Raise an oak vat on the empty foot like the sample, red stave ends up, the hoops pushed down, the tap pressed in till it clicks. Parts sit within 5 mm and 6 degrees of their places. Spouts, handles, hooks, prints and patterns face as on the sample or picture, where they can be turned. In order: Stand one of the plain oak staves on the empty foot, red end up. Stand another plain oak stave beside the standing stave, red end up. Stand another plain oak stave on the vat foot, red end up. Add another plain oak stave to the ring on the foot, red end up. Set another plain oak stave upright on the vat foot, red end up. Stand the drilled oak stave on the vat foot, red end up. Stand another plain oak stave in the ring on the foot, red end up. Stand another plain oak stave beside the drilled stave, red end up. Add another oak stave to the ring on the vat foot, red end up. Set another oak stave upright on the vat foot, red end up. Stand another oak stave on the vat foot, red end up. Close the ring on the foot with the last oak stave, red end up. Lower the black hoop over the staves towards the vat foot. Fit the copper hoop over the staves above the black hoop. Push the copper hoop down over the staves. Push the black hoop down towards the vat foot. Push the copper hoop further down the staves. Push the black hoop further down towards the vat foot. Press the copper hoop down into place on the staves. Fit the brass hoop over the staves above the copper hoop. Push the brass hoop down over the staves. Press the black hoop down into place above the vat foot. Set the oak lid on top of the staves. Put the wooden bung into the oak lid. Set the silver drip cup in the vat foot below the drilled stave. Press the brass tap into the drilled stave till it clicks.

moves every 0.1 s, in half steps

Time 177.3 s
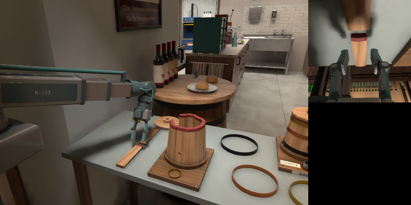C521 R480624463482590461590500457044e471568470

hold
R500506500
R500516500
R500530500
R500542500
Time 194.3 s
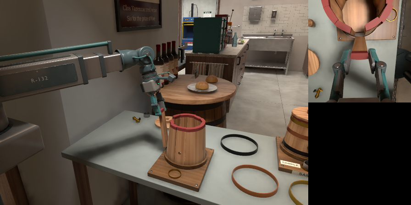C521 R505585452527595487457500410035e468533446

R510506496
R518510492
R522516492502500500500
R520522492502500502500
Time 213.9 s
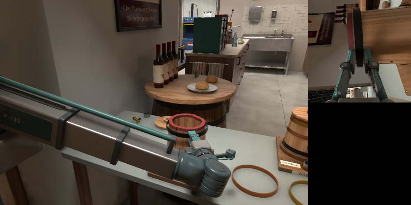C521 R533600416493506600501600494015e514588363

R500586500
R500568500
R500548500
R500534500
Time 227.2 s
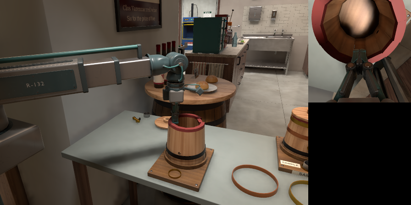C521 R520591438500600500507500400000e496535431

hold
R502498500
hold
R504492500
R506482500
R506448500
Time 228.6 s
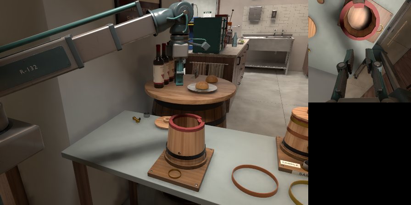C521 R523549439500600500507500400024e500499432

hold
hold
hold
hold
R504516490500500500476
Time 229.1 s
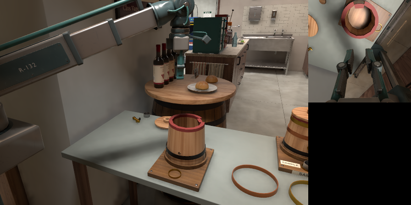C521 R523545439500600500507500400024e501496432

R508534480
R518568460
R524596442
R530618428
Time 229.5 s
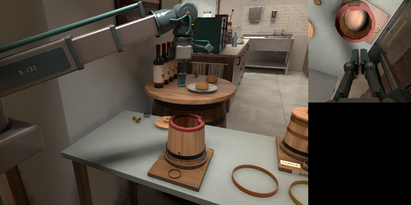C521 R525554434500600500507500400000e502504427

R532628422
R532632422
R530628426
R524616440
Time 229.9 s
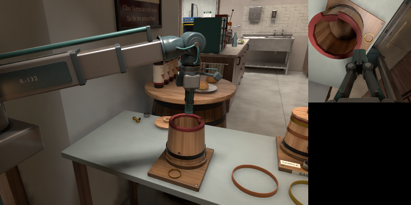C521 R531576421499600500507500400000e507522416

R516600458
R508572484
R502546502
R500522512
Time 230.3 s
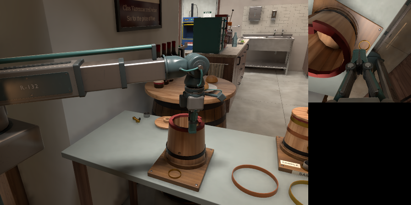C521 R533590416499600500507500400000e509534412

R500508514
R500502510
R500500506
hold
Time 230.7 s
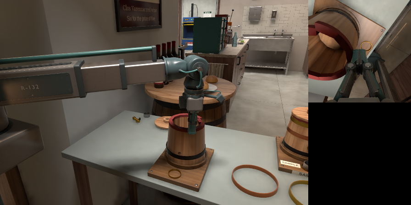C521 R533591418500600500507500400000e508535414

hold
R500498500
R500498498
R500492496
R500482494
R496448500
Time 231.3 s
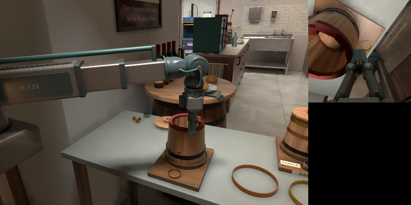C521 R533590418500600500507500400000e508534413

R490410506500498500524
R480376518
R470358526
R464350530
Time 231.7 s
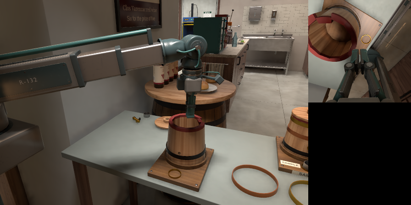C521 R530572420500600500508500400007e506519415

R464352532
R468372526
R476400522
R484440514
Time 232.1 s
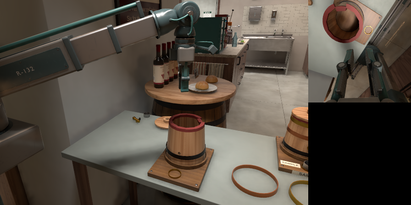C521 R525550424500600500508500400024e501500419

hold
R498492502
hold
hold
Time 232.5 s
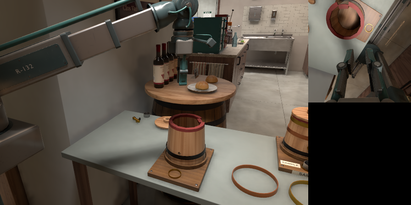C521 R524546425500600500508500400024e501497420

R510516494500508500500
R522534488500518500500
R542568476500534502500
R560598466500548502500
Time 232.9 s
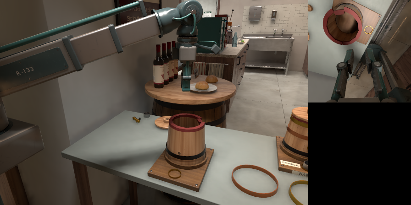C521 R528553423499600500496500400024e504501419

R574622460498558502500
R582632456498562502500
R584636454498566502500
R584638452498566502500
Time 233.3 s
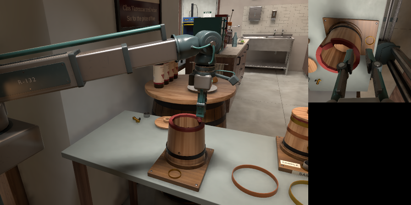C521 R542575416497600499460498408024e517519413

R584638452496566502500
R584638454496566502500
R584636454496566502500
R584636454496566502500
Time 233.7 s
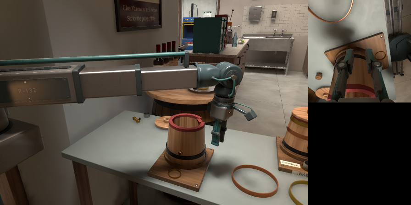C521 R556598408495600499429496430024e532539407

R584636454496566502500
R582634454494564500500
R570616460496556500500
R554590468496544500500
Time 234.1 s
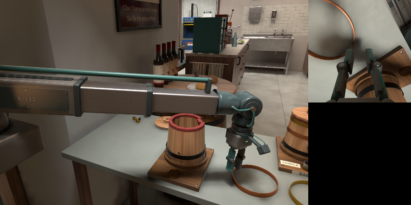C521 R569620401494600498409494459024e546559401

R532554480498528500500
hold
R504508498
hold
hold
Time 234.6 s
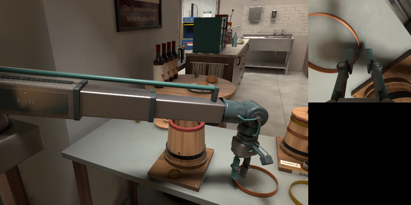C521 R572625399494600498406493468024e551565399

R500506500
R500514500
R500530500
R500542500
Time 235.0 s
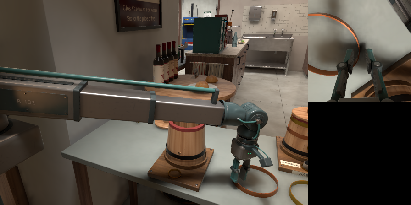C521 R572628399494600498406493467024e551567399

R498544500
R498538500
hold
R500510500
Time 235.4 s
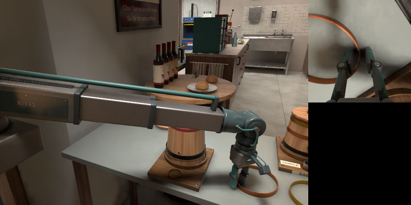C521 R572634399494600498406493467024e551572399

hold
R500500500500500500476
R500500500
hold
hold
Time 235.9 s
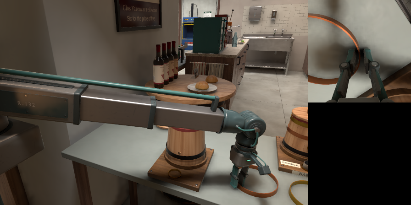C521 R572634399494600498406493467011e551573399

hold
hold
hold
hold
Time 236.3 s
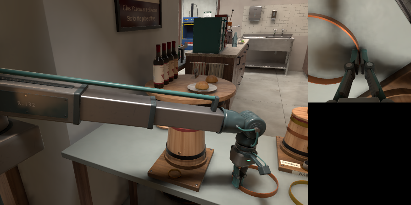C521 R572634399493600498406493467003e551573399

hold
hold
R500476500500498500500
R496448502500492500500
R486408508502476498500
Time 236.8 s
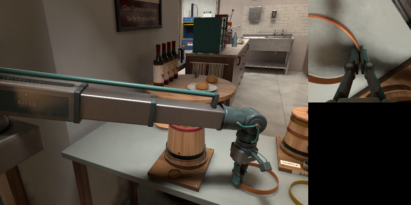C521 R572629399493600498407493465003e551570399

R474382514504458498500
R466364520504442498500
R462358522504434498500
R460358522504432498500
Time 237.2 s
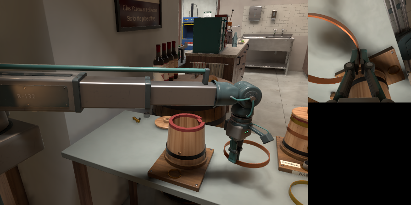C521 R566607402495600498423495437003e545551401

R458360522504432498500
R452372526504430496500
R442390532504430496500
R426422540504430496500
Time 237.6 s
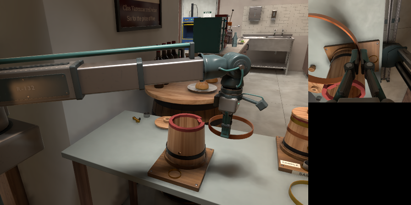C521 R558586407498600499454498411003e536532404

R412452548504430498500
R396484556502430498500
R388506562502432498500
R398516556502444498500
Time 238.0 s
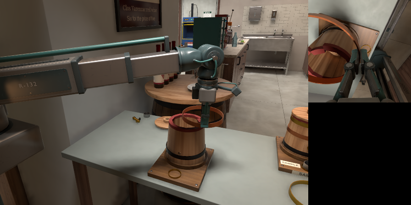C521 R540583416499600499492499400003e519528411

R420518544502458498500
R454510526502476500500
R478506512502488500500
hold
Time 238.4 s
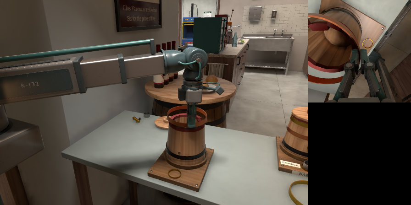C521 R532585420500600500507500400003e508530416

hold
hold
R500502500502500500500
R500508500
R500514500502500502500
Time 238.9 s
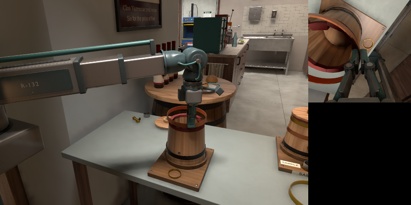C521 R532586420500600500507500400003e508530415

R500516500502500502500
hold
R500506500
R500502500502500500500
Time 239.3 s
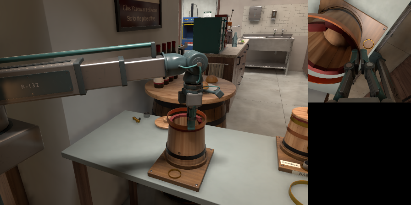C521 R532588420499600501507501400003e508532415

hold
hold
R500498500
R500498500500500500510
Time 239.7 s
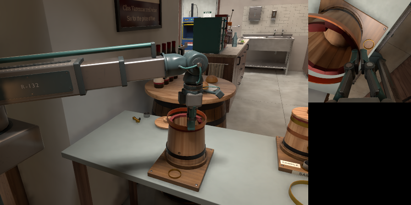C521 R532588420499600501507502400003e508532415

R500500500500500500507
R500500500
hold
R500496500502490500500
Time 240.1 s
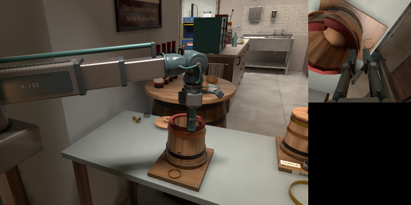C521 R532588420499600501508502400013e508532415

R500488498504472500500
R500486494510446498500
R502492492514418496500
R502498490518398494500
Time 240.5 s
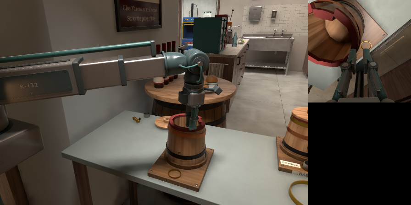C521 R532586419499600507539507408013e508531412

R502502490518388490500
R502502488518386486487
R502502490520384484500
R502504490520386482500
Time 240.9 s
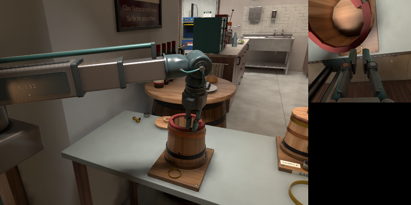C521 R533586418498599517588510453008e509532406

R502504490520388478500
R502512494516404480500
R500524498512432484500
R500530502506460490500
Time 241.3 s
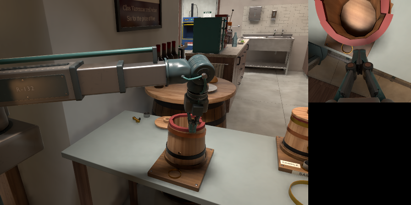C521 R533589417498597525600502502000e509534401

R500522504
hold
hold
hold
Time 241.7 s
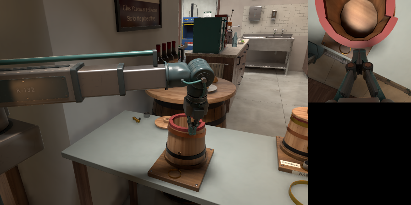C521 R533591417498597526600500507000e509537400

R482492494500522500500
R462486490498546500500
R438484500498578500500
R422490518498598500500
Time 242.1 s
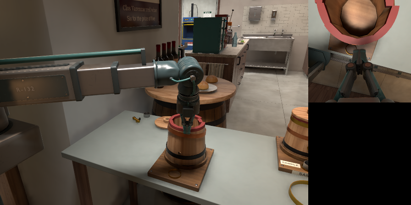C521 R527589416505597524598500479000e501535400

R418498534500608500500
R422502538502606500500
R446508538502584498500
R472512536502560498500
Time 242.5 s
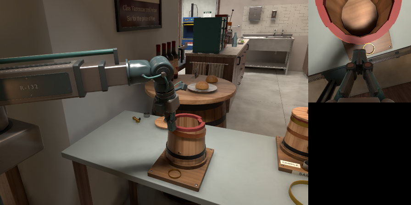C521 R515590423518597518572500430000e481535407

R492510526502534500500
R500506514
hold
hold
hold
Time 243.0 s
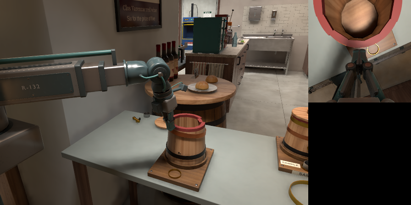C521 R514591425520597517564501423000e479537411

R502502502
R504504504
R504508504
R502510502
R500516500
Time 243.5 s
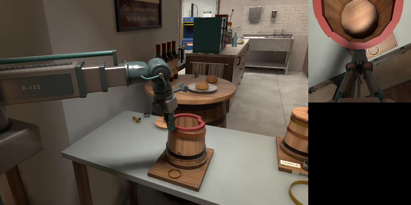C521 R515592426520597517564501423000e479537411

R500520500
R500524500
R500526498
R498528498
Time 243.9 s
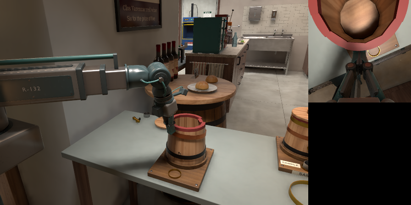C521 R515595426520597517564501423000e479540411

R498530498
R498530500
R500528500
R498532500
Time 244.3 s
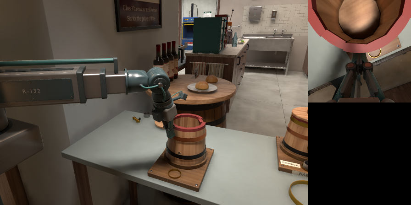C521 R514599425520596517564500423000e479544411

R500532500
R500530500
R500530500
hold
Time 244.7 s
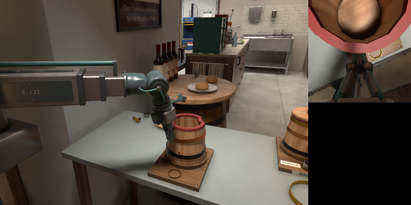C521 R514601425521596518564500423000e478546410

R502526500
hold
hold
R502516500
R504506498496496504500
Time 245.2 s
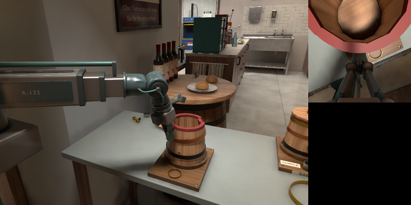C521 R514602425521596518564500423000e478546410

R512492482496474504500
R526482464496448502500
R552476450498416502500
R572478450498394502500
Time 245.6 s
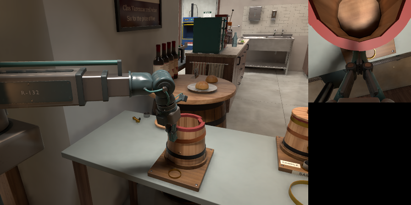C521 R517600420515597521580500441000e484544405

R590484462498378500500
R600486476500374500500
R604488496500372500500
R604488514500372500500
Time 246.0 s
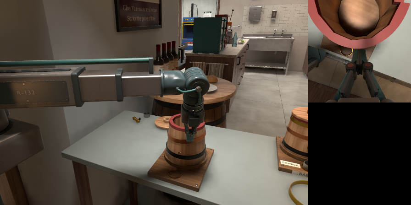C521 R533597416498597525600500507000e509542400

R598490536500370500500
R590490552500372500500
R578488570500372500500
R564490580500374500500
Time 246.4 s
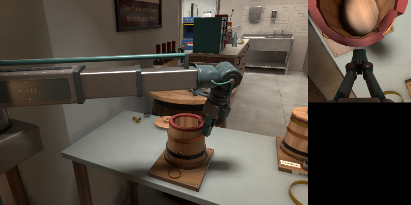C521 R549595423481597517569501573000e534540410

R546492586502380500500
R526498582502390502500
R508502568502412502500
R494506550500436502500
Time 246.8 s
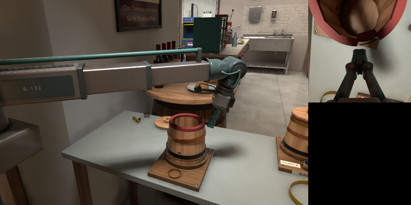C521 R555594437474597503511500599000e545539430

R492506528500464500500
hold
R498502504
hold
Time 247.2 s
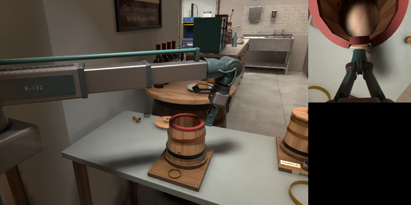C521 R554595440474597498495500600000e544540435

hold
R498502500
R498506498
R498508498
R498512500
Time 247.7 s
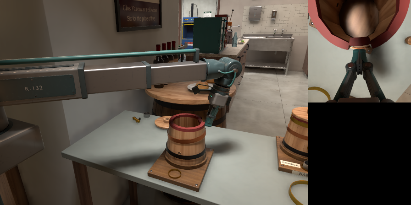C521 R553596440474597498495500600000e544541435

R500516500
R500522500
R502528500
R502530500
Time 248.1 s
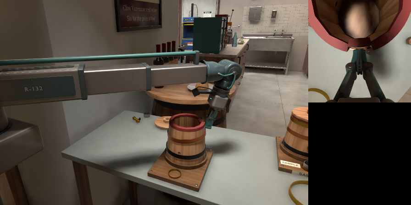C521 R553599440474597499495500600000e544543435

R502538500
R500534500
R498528500
R498526500
